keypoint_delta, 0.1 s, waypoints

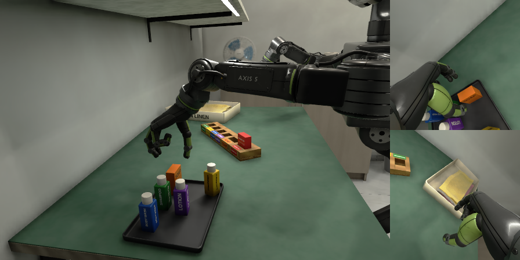R 277 234 1288, -1 100 0, -94 -1 35, 41, tips 15 8 124, 15 85 125, 6 44 75, -10 40 66, -21 39 59. L -75 266 629, 0 100 0, 96 1 -28, 64, tips 15 -7 124, 24 -86 126, 6 -86 125, -10 -40 66, -22 -39 60. Base. Camera 382, -2 32 95, 100 5 0

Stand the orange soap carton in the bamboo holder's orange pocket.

R500500500496500503504500500t500500500i500500500m501500499r500500500l500500500 L499515500492500501509500497t500495500i500504499m500505500r500500500l500500500 B500500500
